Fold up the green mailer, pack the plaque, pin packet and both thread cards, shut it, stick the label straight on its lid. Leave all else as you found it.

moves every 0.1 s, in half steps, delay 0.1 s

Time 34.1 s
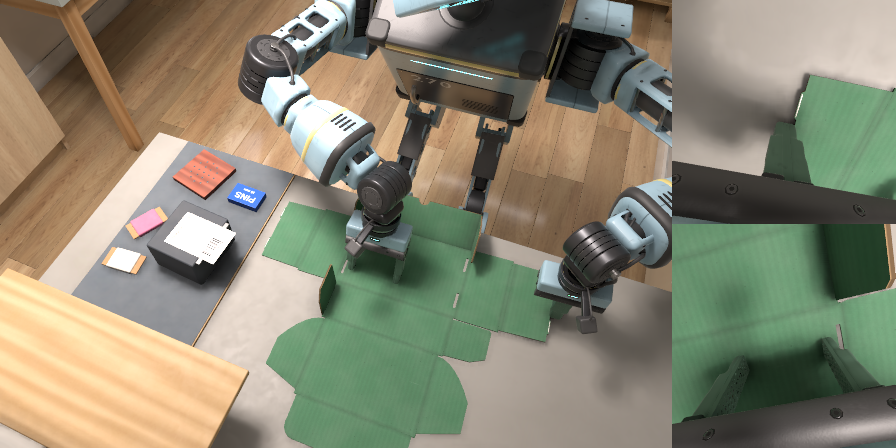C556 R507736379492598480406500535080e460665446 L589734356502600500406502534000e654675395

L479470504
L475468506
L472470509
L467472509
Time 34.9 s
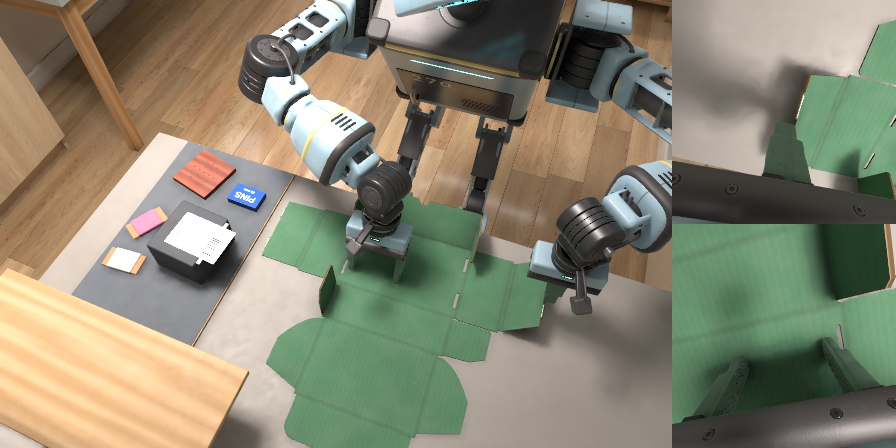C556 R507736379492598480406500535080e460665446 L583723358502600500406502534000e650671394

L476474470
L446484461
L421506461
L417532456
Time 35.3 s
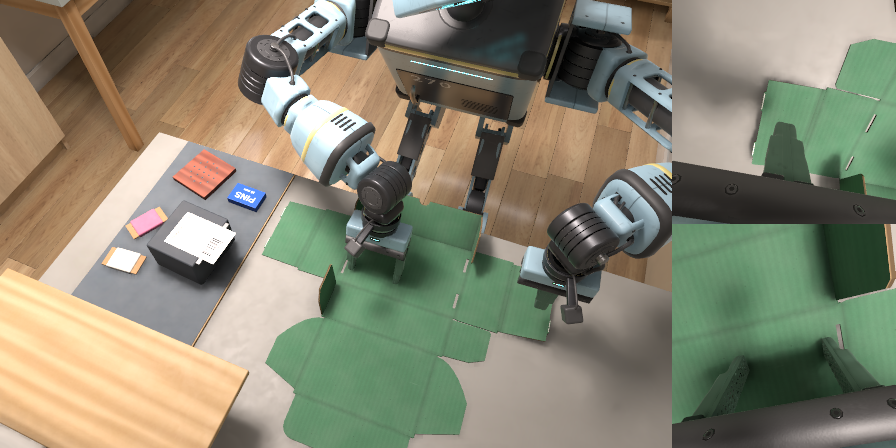C556 R507736379492598480407500536080e460665446 L573720351501600500406500535000e639669390

L428548449
L451560453
L470566464499500502500e460524493
L486558480e478520494
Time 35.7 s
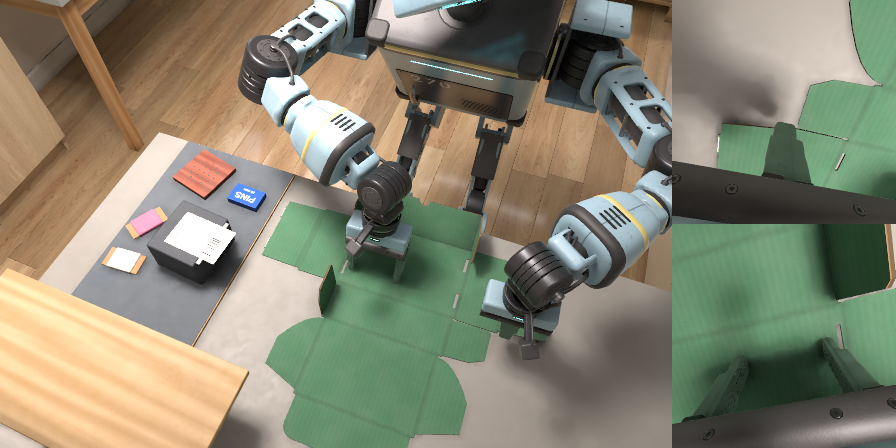C556 R507736379492598480407500536080e460665446 L562732342500600501406500535000e624674386

L495544493
L499526497
hold
hold
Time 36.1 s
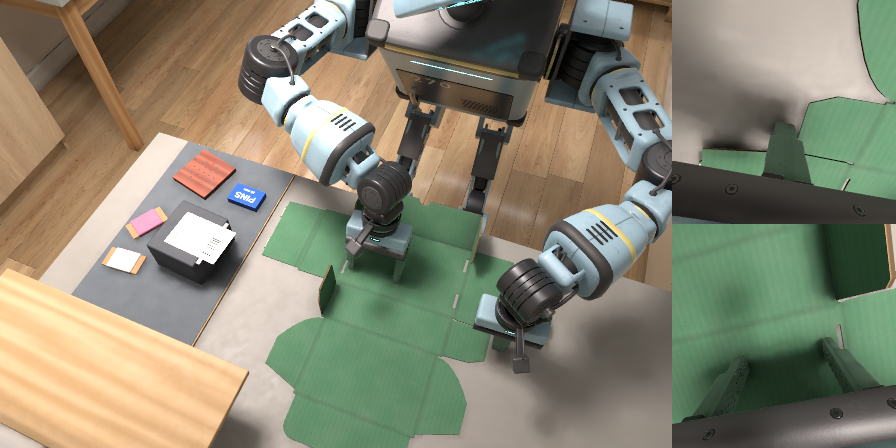C556 R507736379492598480407500536080e460665446 L561737341500600500406500535000e624677386

L488506500
L480506502
L480504502500502500500
hold
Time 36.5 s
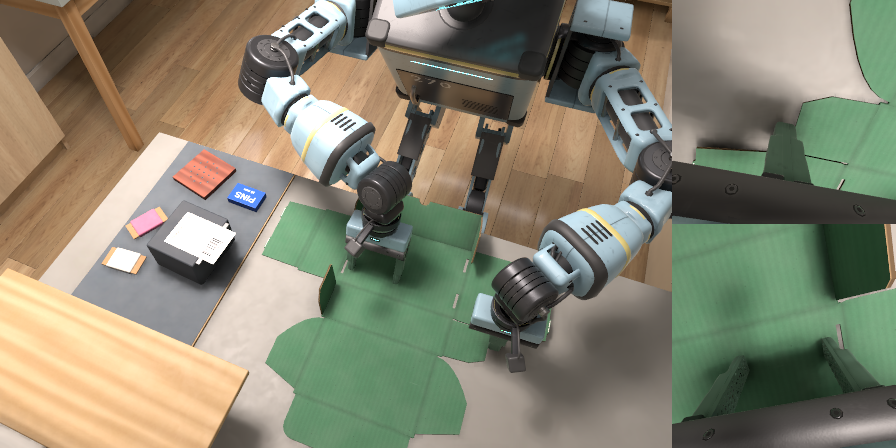C556 R507736379492598480407500536080e460665446 L559737342501600499406501534000e622677386

L491498499502502501500
L491492499
L490486501
L490484501
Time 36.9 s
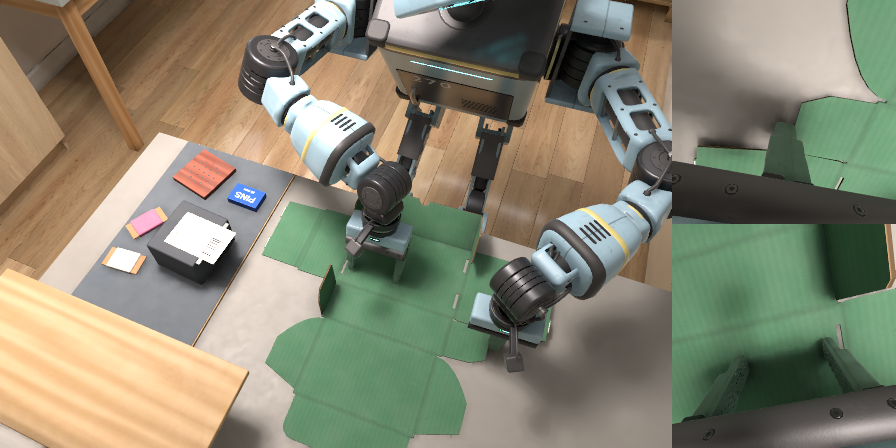C556 R507736379492598480407500536080e460665446 L559736341501600500406501535000e621676386

L486478504502500508500
L482472503504500514500
L478472506508502521500
L474474508511502525500
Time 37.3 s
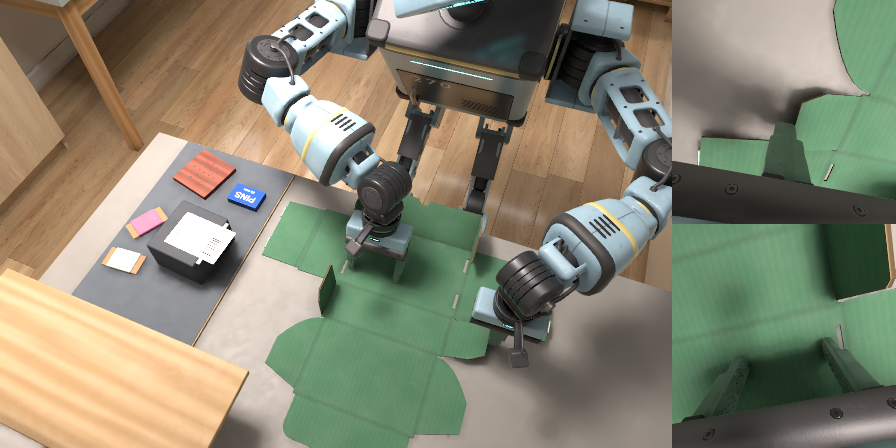C556 R507736379492598480407500536080e460665446 L557730342493600502407493535000e623675386

L472480509511500529500
L469484510512500530500
L463492511513500533500
L457498514514502536500e516518500
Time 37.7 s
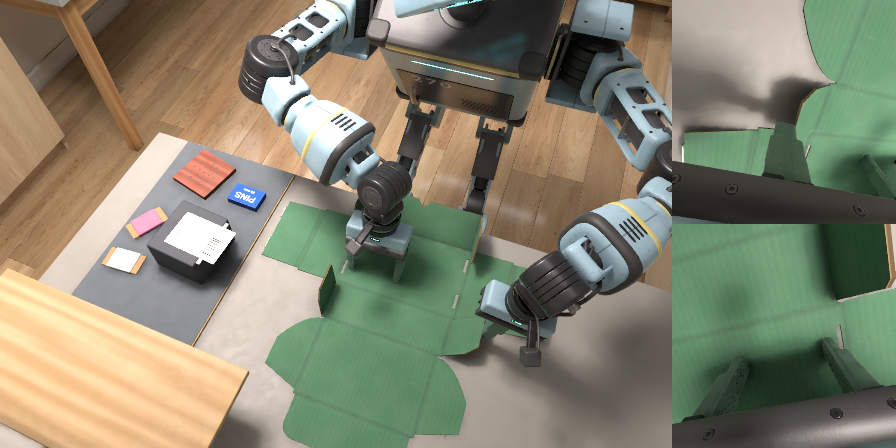C556 R507736379492598480407500536080e460665446 L552725344472595510411470534000e628678386

L457500514513500533500e513518501
L454494515512500530500e504522500
L448498518508500518500
L442502519
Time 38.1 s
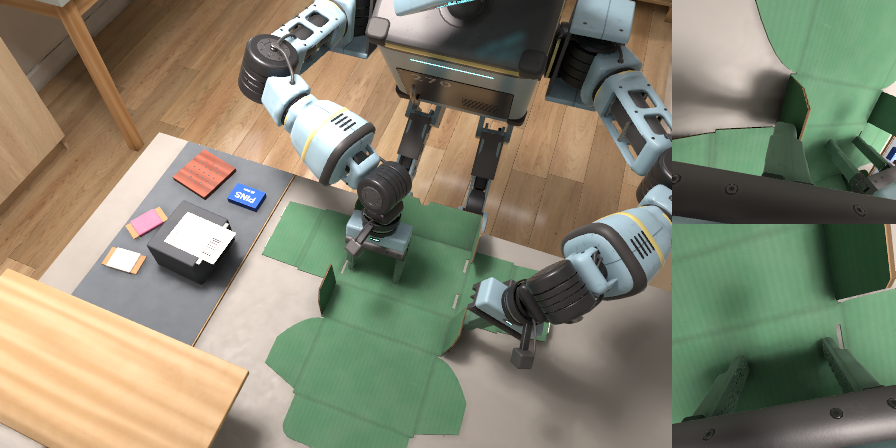C556 R507736379492598480407500536080e461665446 L542725348454587517419450531000e628681386

L442514519
L449526516
L460542513
L469548510
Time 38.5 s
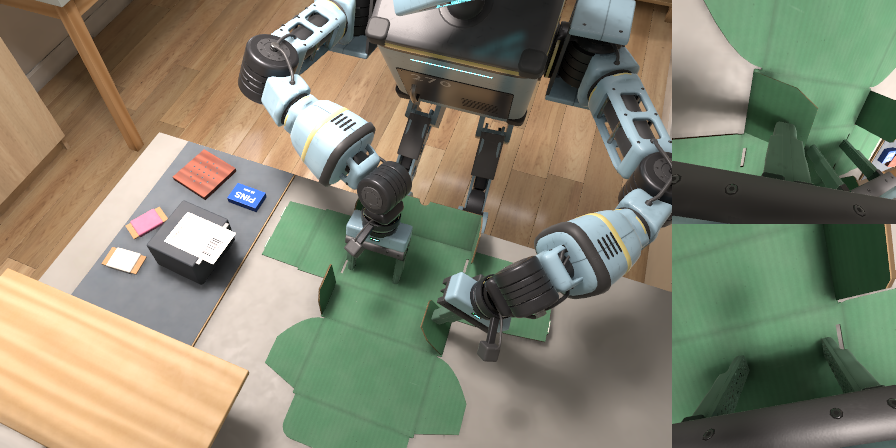C556 R507736379492598480407500536080e461665446 L531729352453587517419450531000e621684386

L484534504
hold
hold
hold
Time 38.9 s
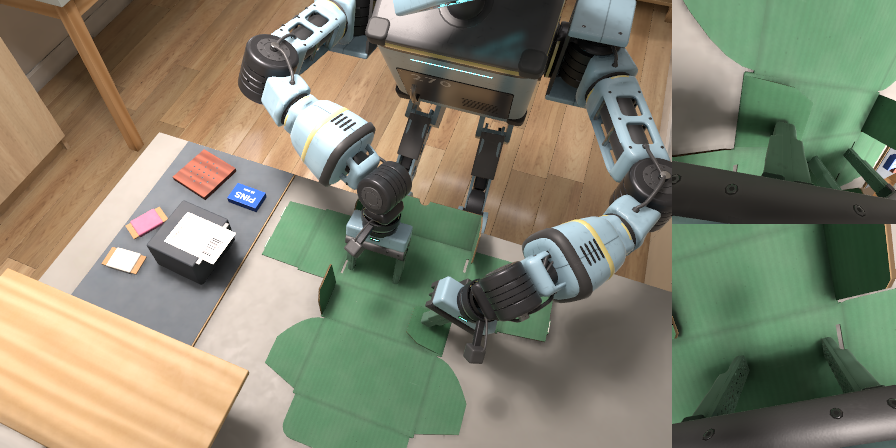C556 R507736379492598480407500536080e461665446 L529733353453587517419450531000e620686386

hold
L497502494499500497500
L490498473496500486500
L484492451490500473500
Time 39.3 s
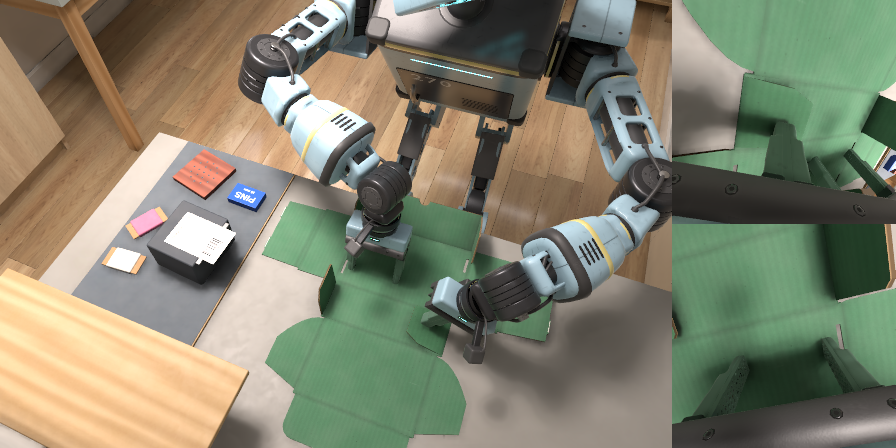C556 R507736379492598480407500536080e461665446 L529733350457589516417454531000e616685385

L481488442489500468500
L482488443488500470500
L498492448488500470500
L518498450487498467500
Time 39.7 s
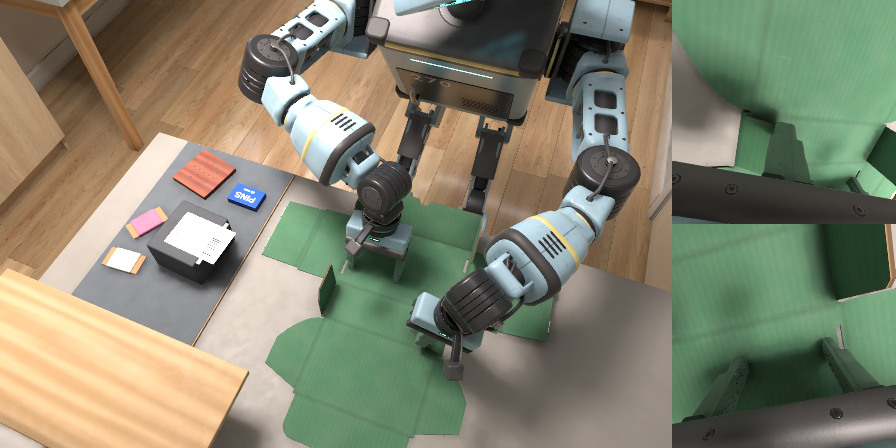C556 R507736379492598480407500536080e461665446 L526730339478597509409477534000e593679389

L535504460487498467500
L546508473488500470500
L537508485492500479500
hold
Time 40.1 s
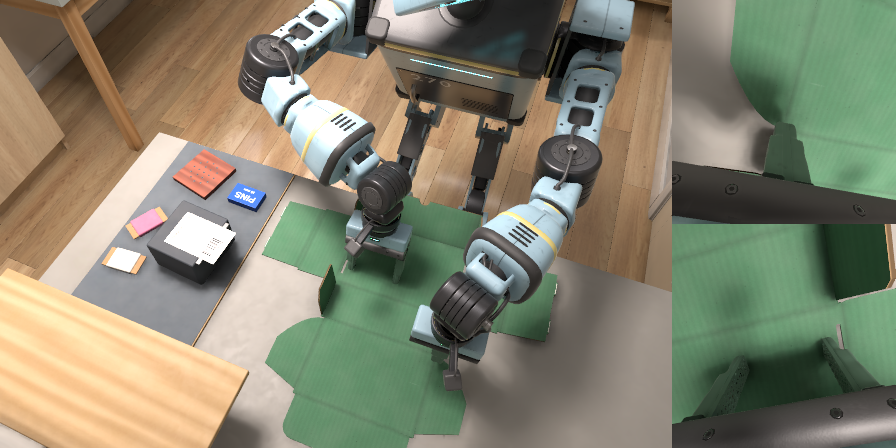C556 R507736379492598480407500536080e461665446 L535731334499600501406499535000e585678392

L502502497499500497500
L499502497
hold
hold
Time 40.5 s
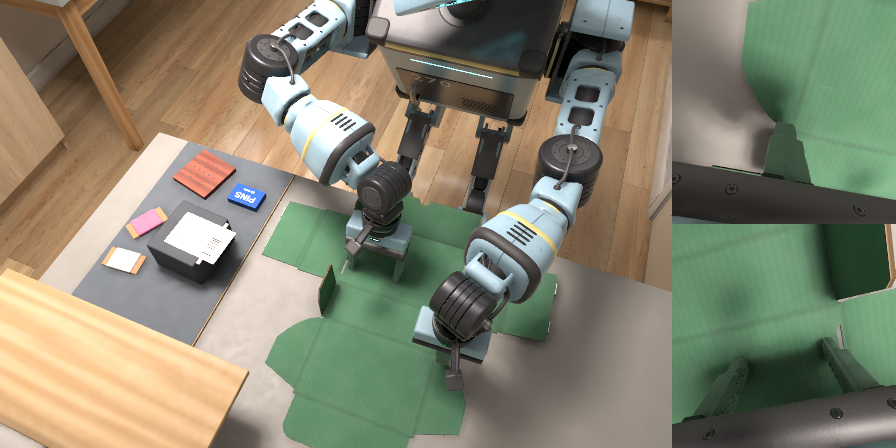C556 R507736379492598480407500536080e461665446 L535731333500600500406500535000e585678392

L502504501
L504500505500502500500
L506484510
L507468516e537470489
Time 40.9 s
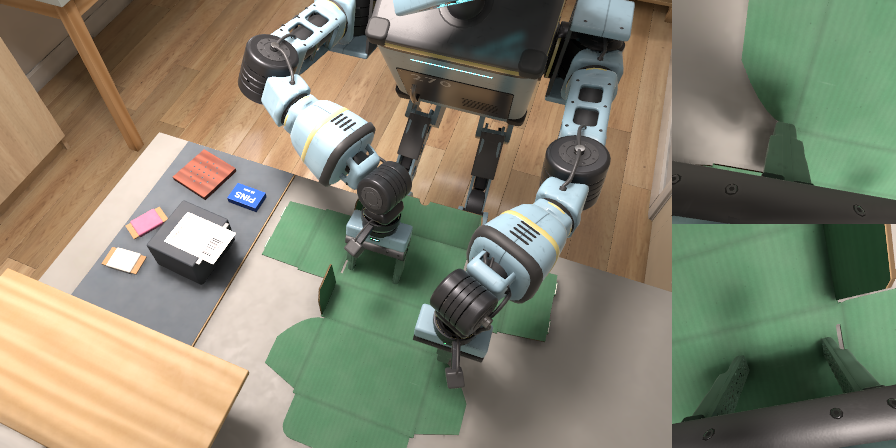C556 R507736379492598480407500536080e461665446 L536729335500600500407500535000e589676390

L508462518496500500500e549458492
L511466525492500502500e563464488
L512468530491500504500
L514476536491500504500
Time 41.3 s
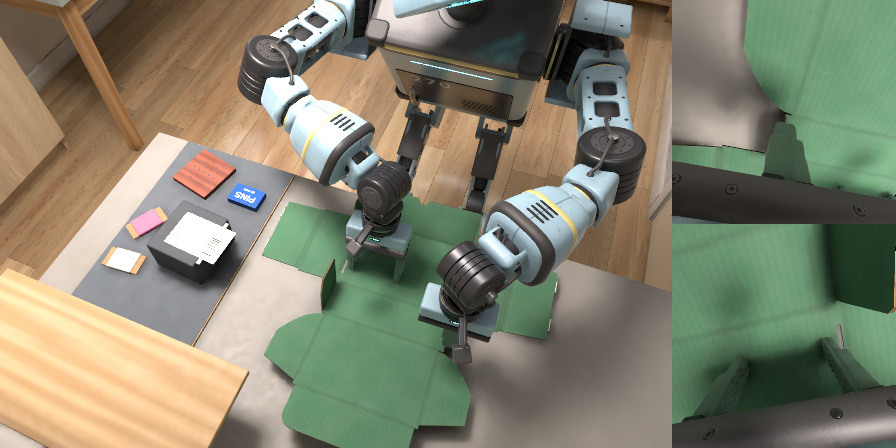C556 R507736379493598480406500535080e460665446 L538721339498600493406500535000e601668388

L514482539491500504500
L515486541491500504500
L516492544491500504500
L518498545491500504500
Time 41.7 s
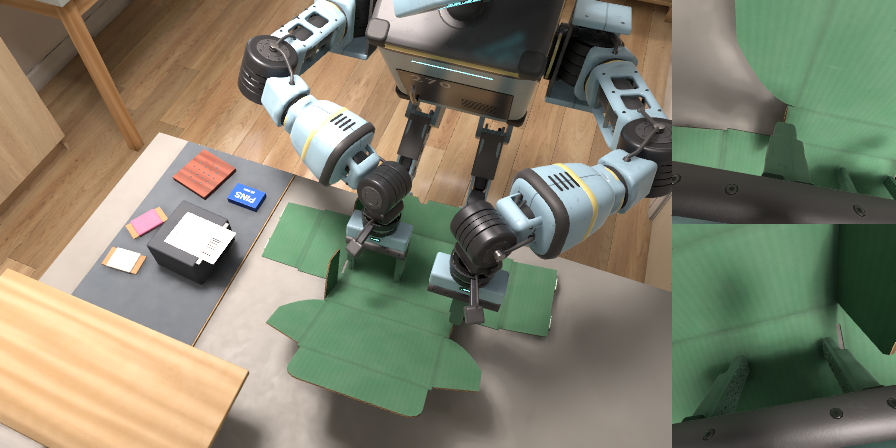C556 R507736379493598480406500534080e460665446 L540716348494598483406500535000e615664388

L519506543491500504500e546484504
L517512542492500502500e545488506
L517518542492500502500
L516524540492500502500
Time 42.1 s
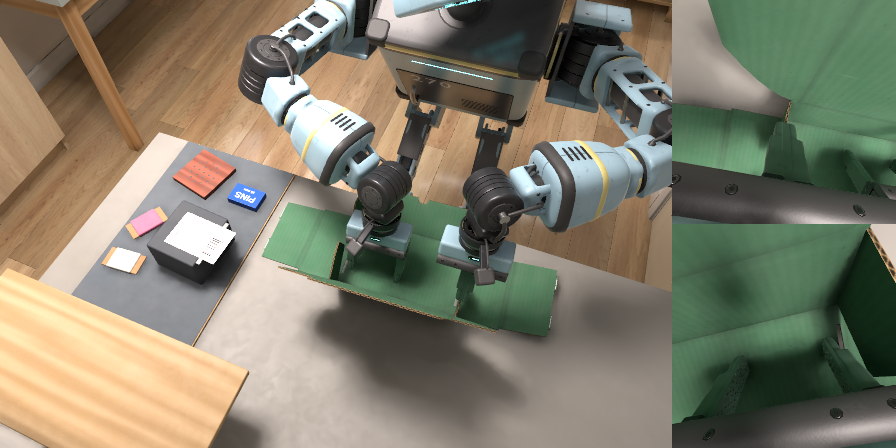C556 R507736379492598480406500534080e460665446 L544715357490596474406500535000e624661389

L514528531
L508526521500500500500
L505522507
hold
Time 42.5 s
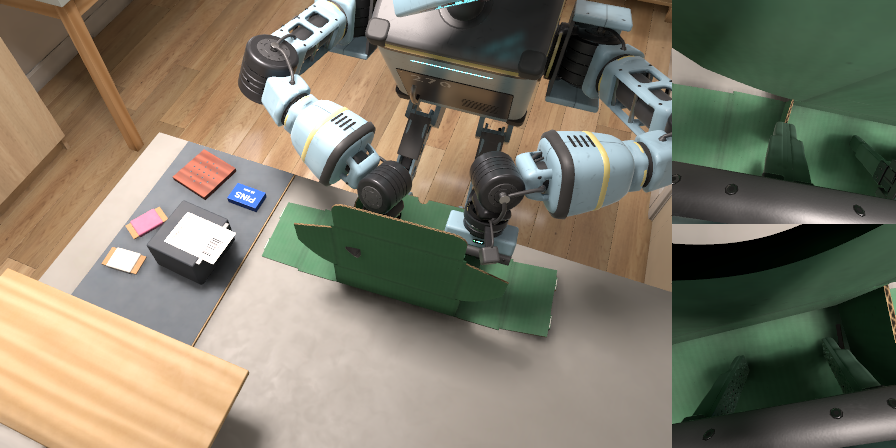C556 R507736379492598480406500534080e460665446 L546717363489595472406500535000e628661389

hold
hold
L499516497
R497518501500502500460
R496486507495502501460
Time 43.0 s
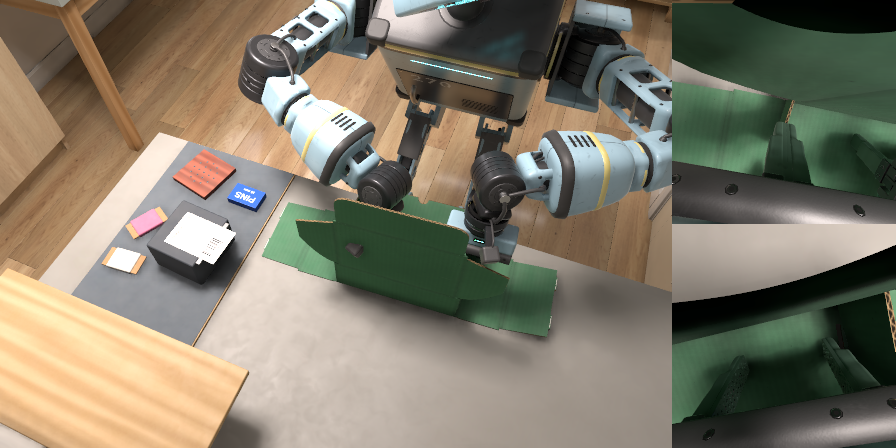C556 R507736379492598480406500534080e460665446 L546717363489595472406500535000e628661389

R496446514488502505460
R496410514482500508473
R496404519479498508500e486434536
R489410526477498507500e478436545
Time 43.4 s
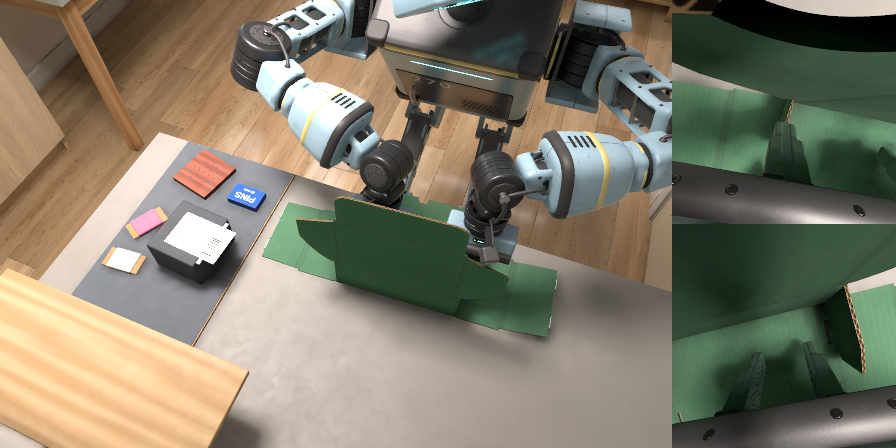C556 R507722382488594469406500535036e457654452 L546717363489596472406500535000e628661389

R481424540477500507500
R468452558477500507500e449474558
R461484567479498508500e437504556
R467528557483500509500
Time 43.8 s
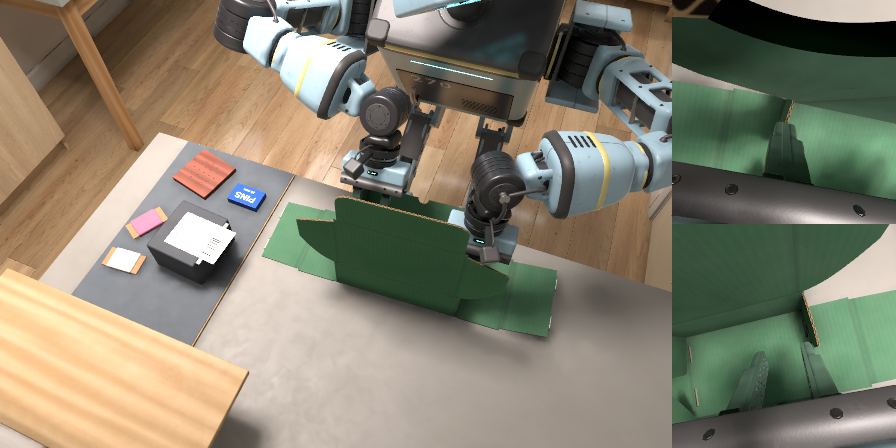C556 R501709393484587453406500534036e446648464 L546717363489596472406500535000e629662389

R479564539488500505500
R491582520 L500516496
R495582504499500502500
R496570491
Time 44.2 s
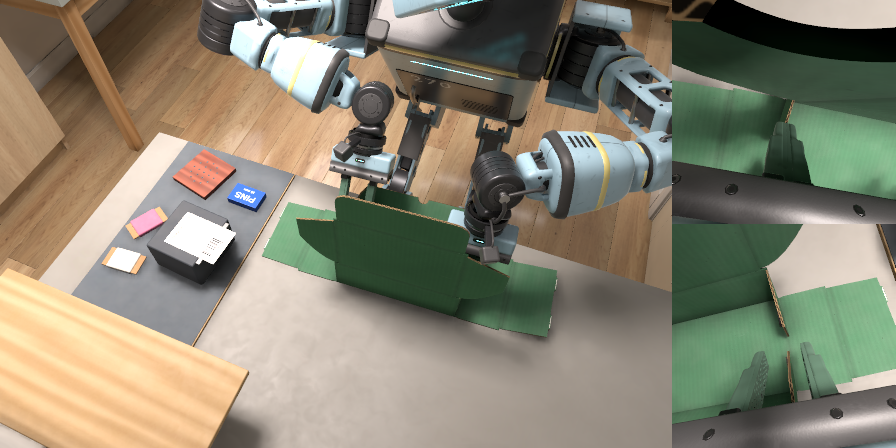C556 R497722401481582447406500533036e442656464 L546717363490596472406500535000e629661389

R495552481
R492526474504500498500
R489510471506500497500
R487506467506500497500e506502494
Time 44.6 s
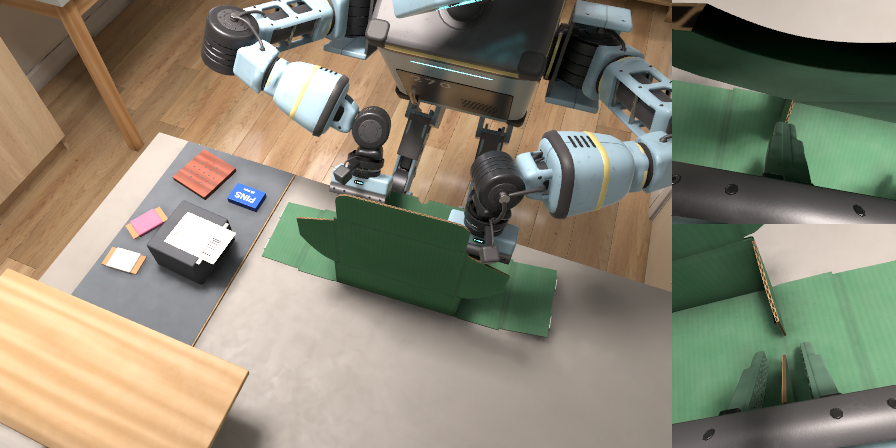C556 R496730397482583448406500533036e442660461 L546717363490596472406500535000e629661389

R487508467505500499500e506500494
R489510468505500499500
R491512472505500499464
R498510480504500498500
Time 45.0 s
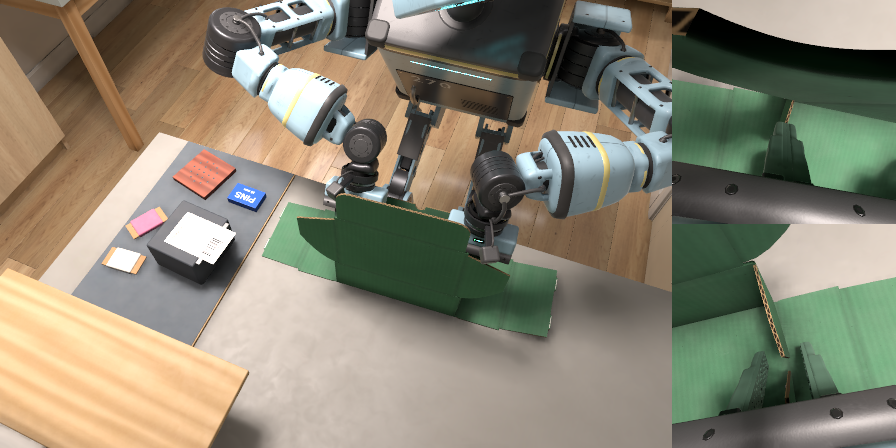C556 R494732390482586452406500534036e444661459 L546718363490596472406500535000e629662389

R503506490
R503502495
hold
hold
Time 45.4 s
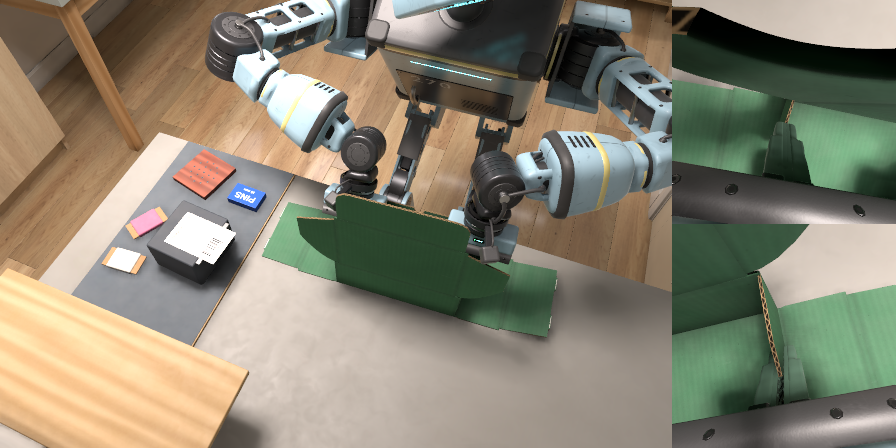C556 R494733389483586453406500534003e444662459 L546718363490596472406500535000e629662389

L506478494
L517448494503500499500e513474510
L546462492508500498500e537480512
L577504492512500495500
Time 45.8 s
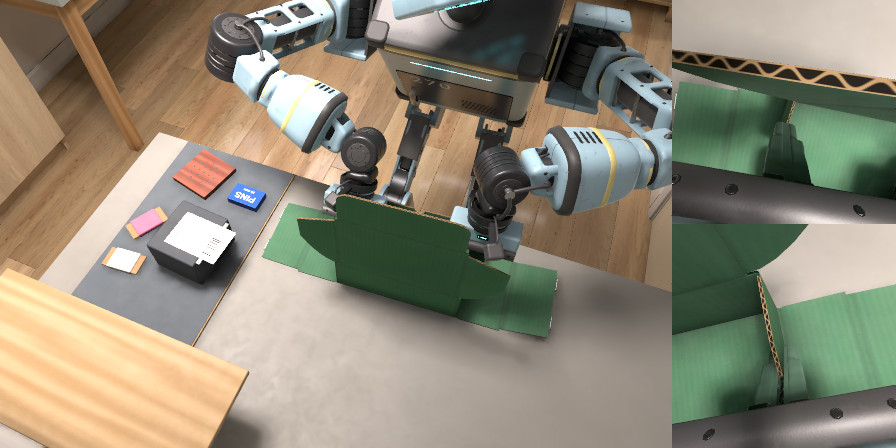C556 R494733388483586453406500534003e444662459 L549711363490596474406500535000e632658391

L592532489515498495500
L593536487515498495500
L593534487516500493500
L590534488516500493500e559522518
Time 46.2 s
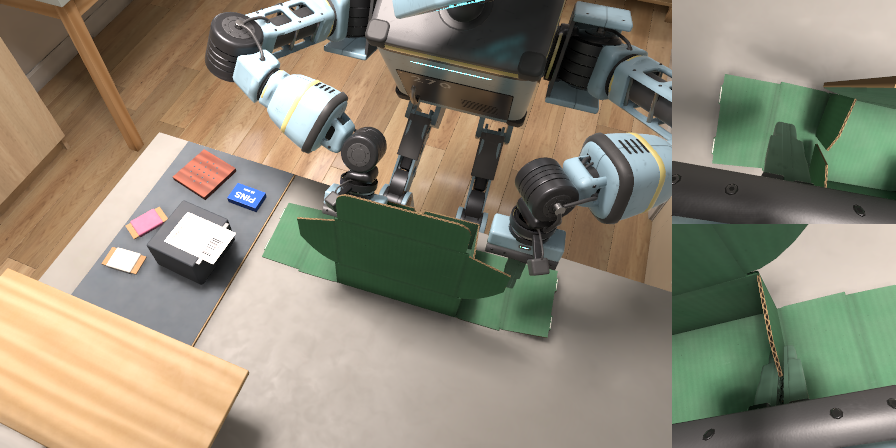C556 R494733388483586453406500534003e444662459 L569717360494599484406500534000e647665394

L590536488516498496500e555518521
L588536489515498495500
L572546491513498494500
L551558495512498495500
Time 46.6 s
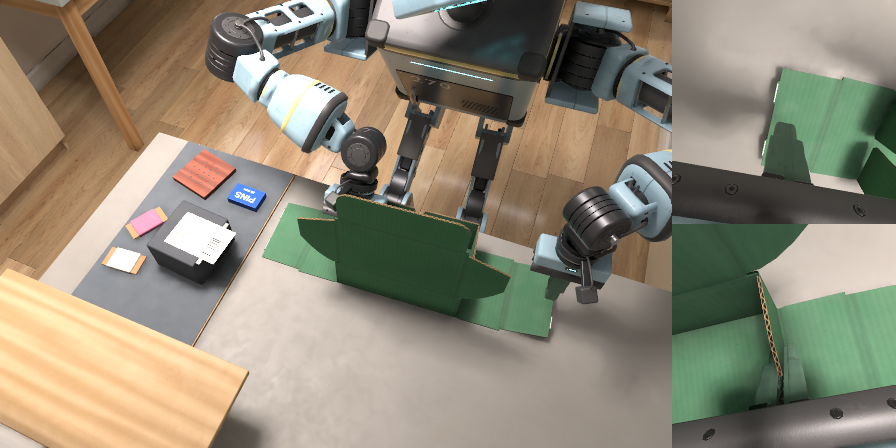C556 R494733388483586452406500534003e444662459 L588725358498600496406500534000e658670398

L524560498506500497500
L504552500
L497530501
hold
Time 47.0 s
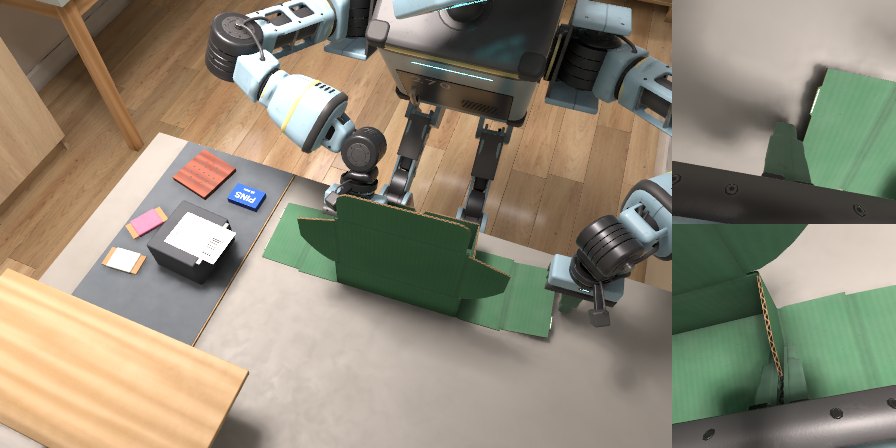C556 R494733388483586452406500534003e444662459 L593736358500600500406500533000e659674398

hold
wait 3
L499500502
hold
hold
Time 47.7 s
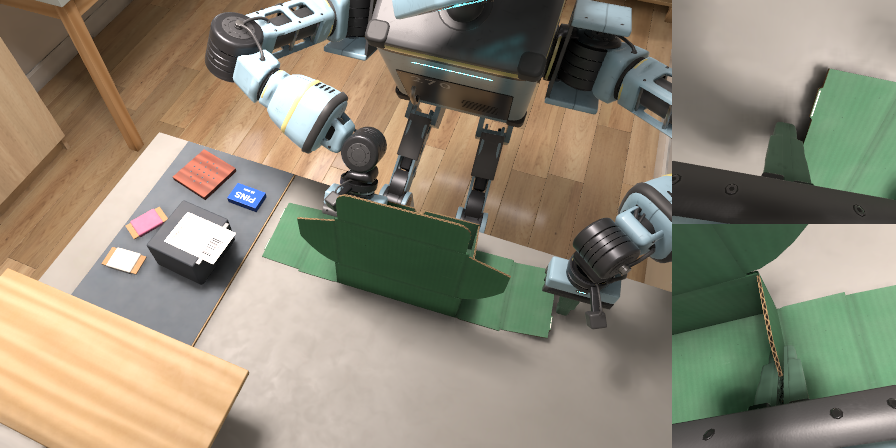C556 R494733388483586452406500534003e444662459 L593737358500600500406500533000e659674398

hold
L494502503
L485500505
L486488504
L492474502502500501500
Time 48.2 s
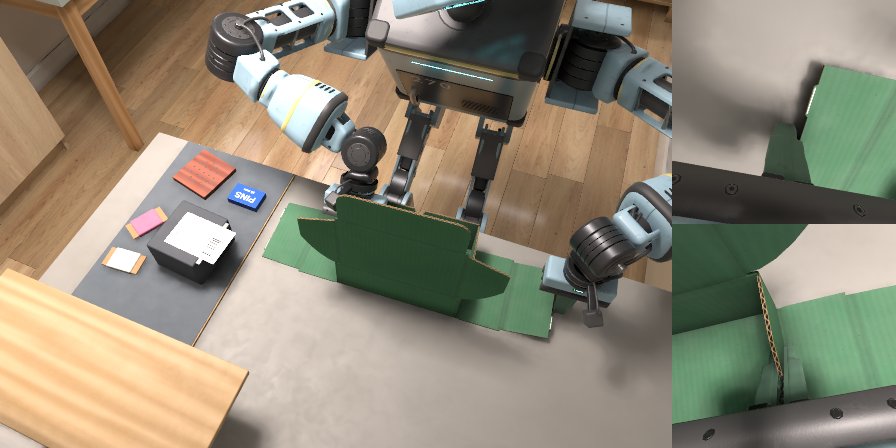C556 R494733388483586452406500534003e444662459 L591736359500600500406500534000e658674397

L492468502506500513500
L488472505509500524500e522500513
L488480505511500529500e528504516
L486484504511500532500e528510516
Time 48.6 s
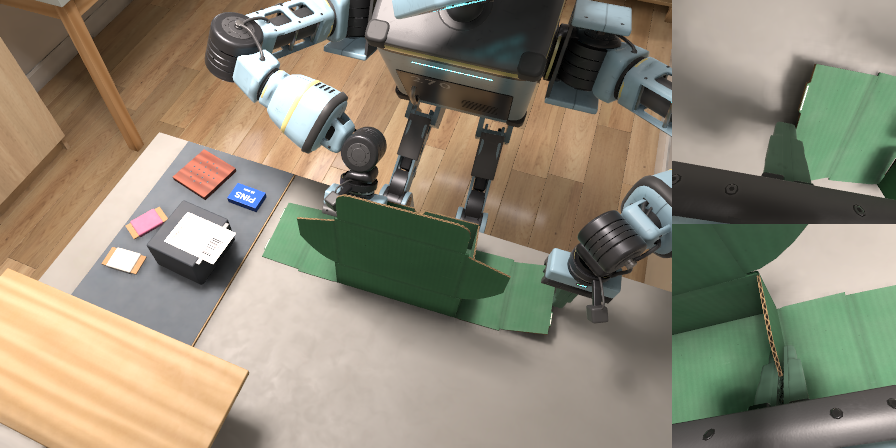C556 R494733388483586452406500534003e444662459 L589730360489599504406488533000e661673399

L486488504511498532500
L488490505511500532500
L485492505511500532500
L485492505513500533500
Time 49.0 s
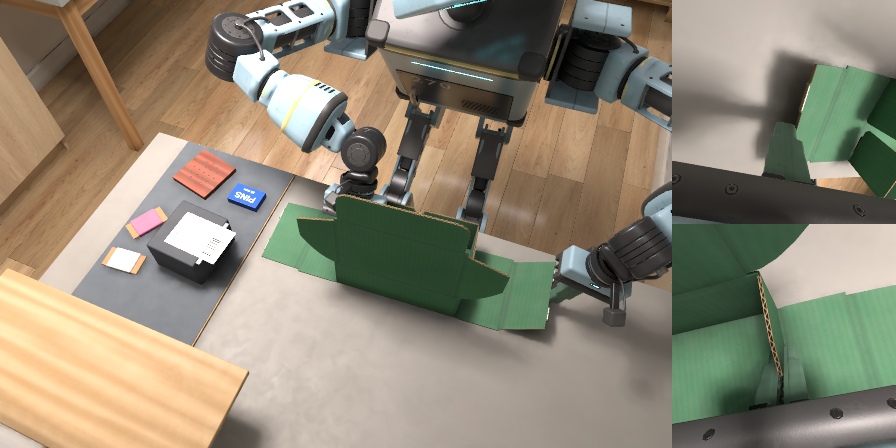C556 R494733388483586452406500534003e444662459 L586728360465593512412463531000e666677402

L483490506511500532500
L480492507511500532500
L474492508511500532500
L472496509511498529500
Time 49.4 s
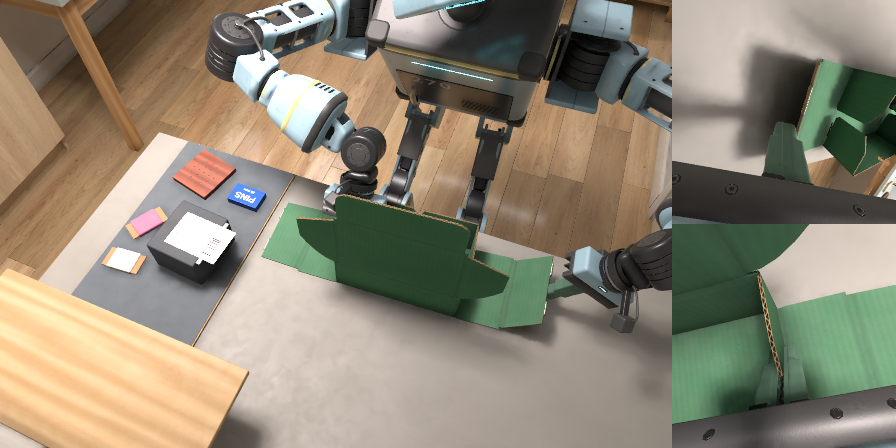C556 R494733388483586452406500534003e444662459 L583726362444581520424441527000e669681404

L469514510507498520500
L468534511505500512500e491510492
L471540511
L472534512502502504500
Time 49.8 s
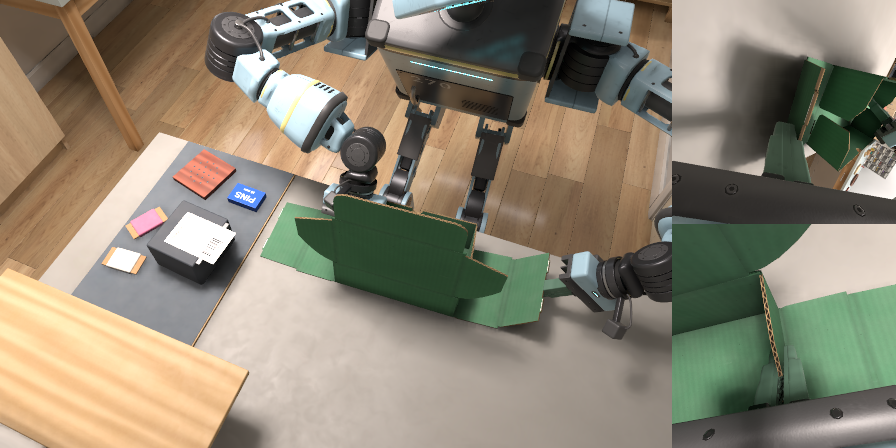C556 R493733389482586453406499534004e444662459 L577730363434572523432430524000e669684404

L478514510502502504500
L479492508502500504500
L478480510502500504500
L475472511501502505518
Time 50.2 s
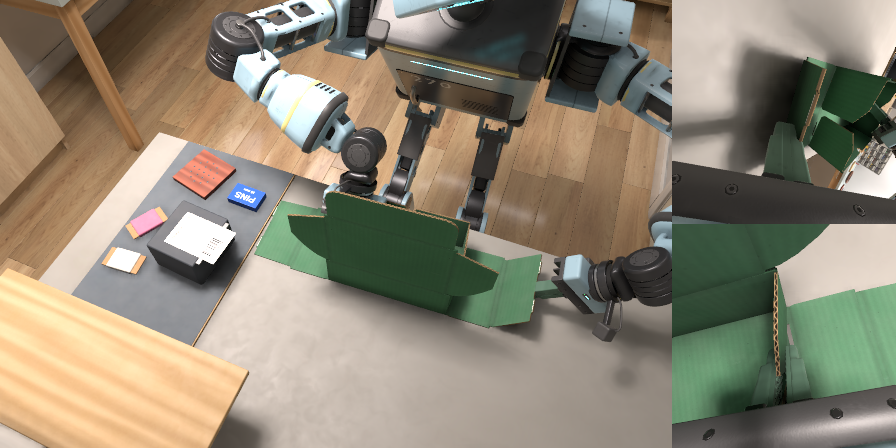C556 R493733389481586453407499536007e445661458 L574729364432569523435428522000e668684403

L479476508503502506500
L479480508503500506534
L468480511501498505500
L454478515500498504520
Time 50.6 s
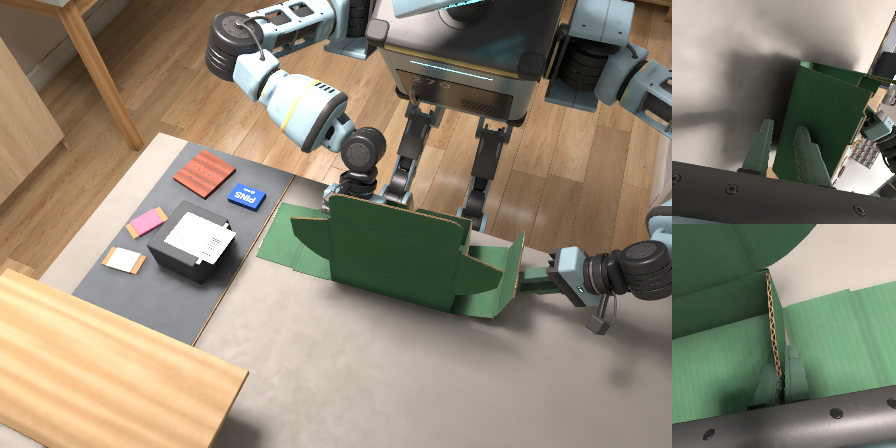C556 R493732389482586453406499535005e444661459 L569724366428565525438424521037e667684403

L443478515496496502500
L437478516492492498507e477478484
L435484515488490493500e473472482
L435492515485488486506e466466480
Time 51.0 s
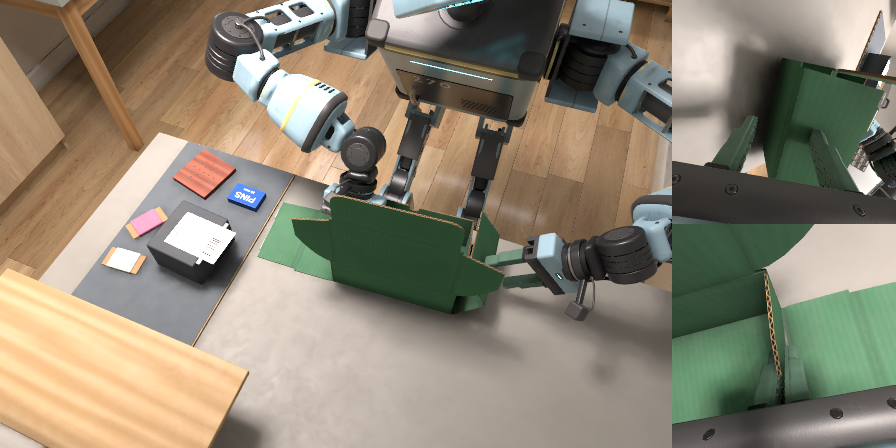C556 R494732388482586453406500534004e444662459 L557718370427565519438424522058e662680399

L442498512482488480500e453456477
L452500507479490476503
L466510503477490472500
L477518500475490471500
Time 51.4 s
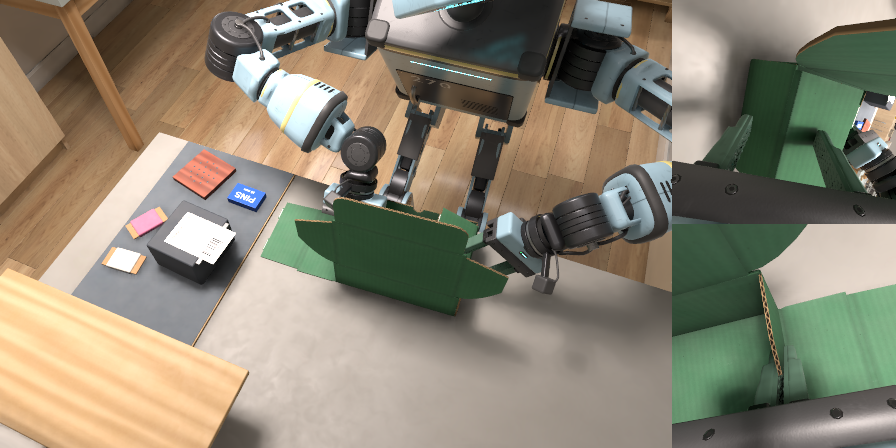C556 R494732388483586453406500534003e444661459 L546718372436577504426438526067e653671395

L487524495474490473500
L493526491474490473500
L499524490475492471500
L501522491477494472495
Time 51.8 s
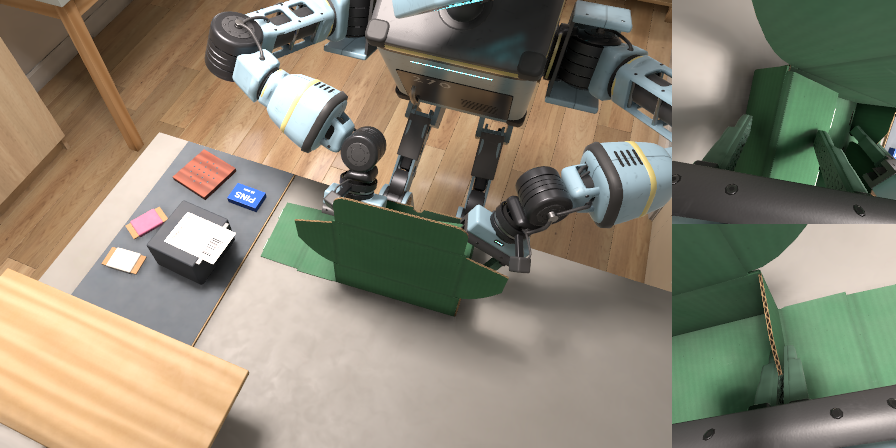C556 R494732388483586453406500534003e444662459 L543722371453587484414459530067e643663392

L503518490478496471500e449464496
L505516491479498469489
L505516491479498469500
L508522491481498470489
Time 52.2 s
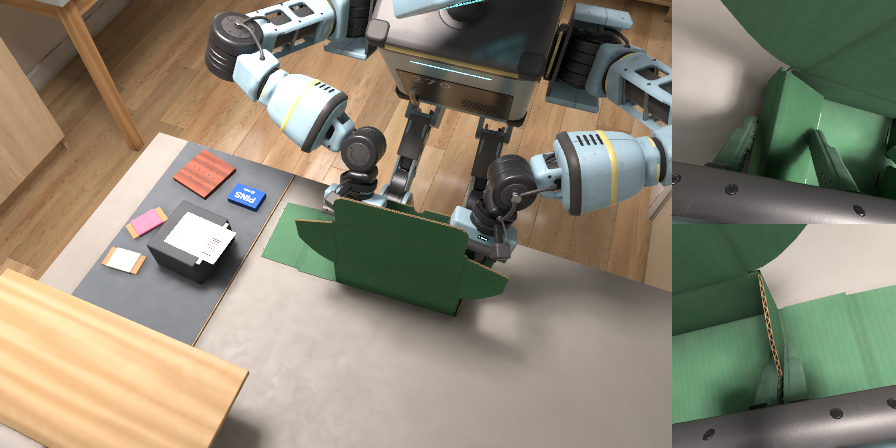C556 R494732388483586453406500534003e444662459 L543725370473591469407484533055e632657391

L512518491485500478500
L519512491493500489481
L518504492498500496500
L518500492499500497500
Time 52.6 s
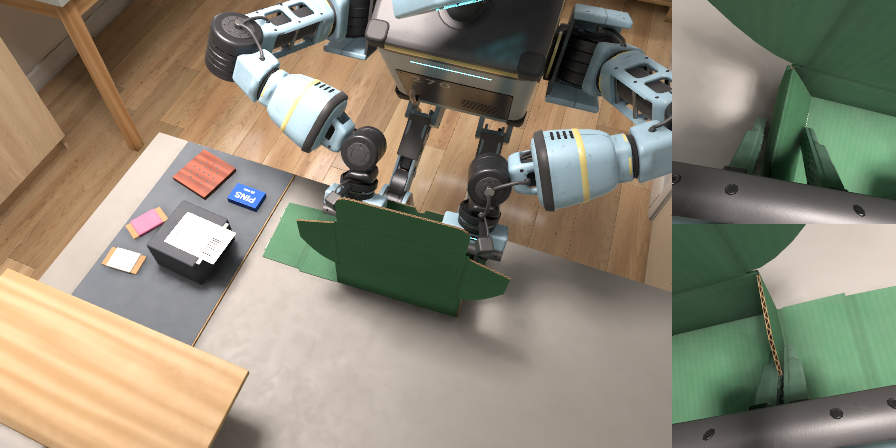C556 R495732388484586452406500533003e445662459 L546728368485591460406499533029e628656391

L512498495
hold
L505500499501498498473
hold
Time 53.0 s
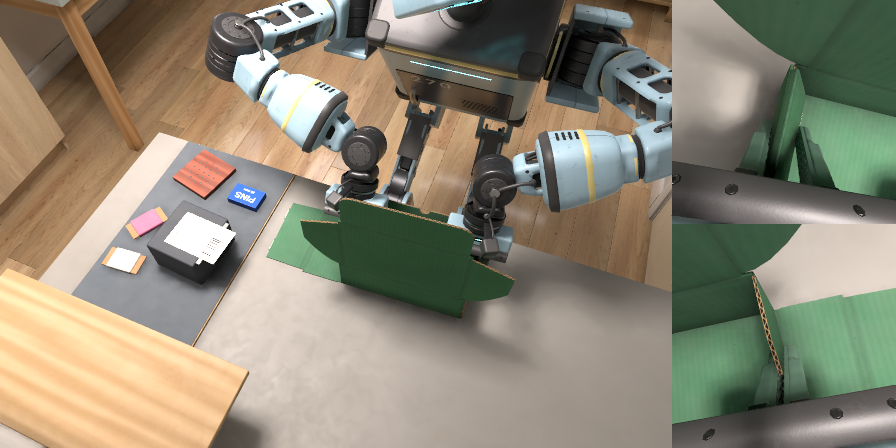C556 R495732388485586452405501532004e444662459 L547728367486591460406500533023e629656391

L502500501500500500500
L500500500
hold
hold
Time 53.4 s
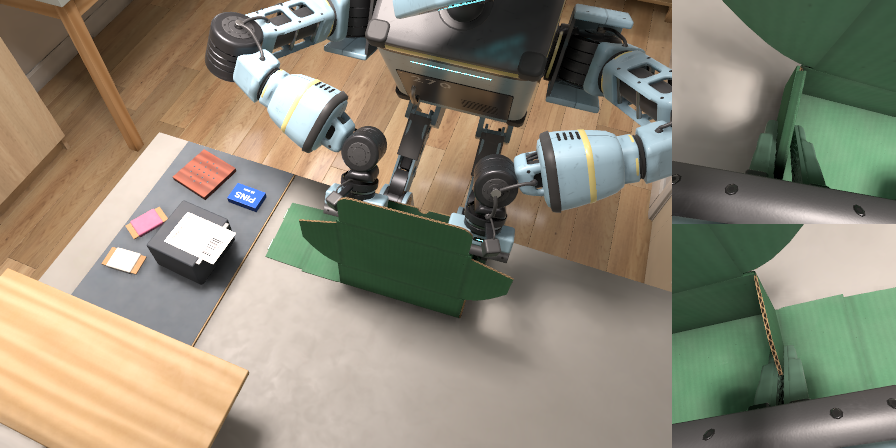C556 R495732388484586452405501533003e444662459 L548728367486591460406500533014e630656391

hold
hold
hold
hold
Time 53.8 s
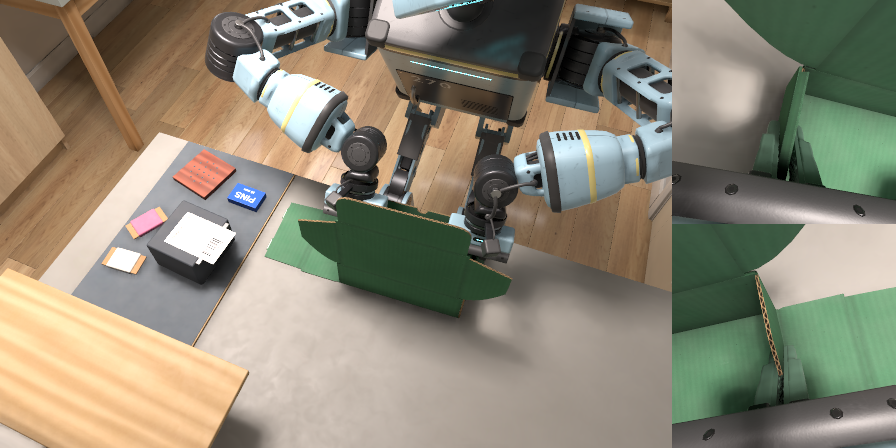C556 R495732388484586452406501533003e444662459 L548728367486591460406500534011e630656391

hold
L500520500500498500506
L500540500e490514494
L503550499501498498506e488516493
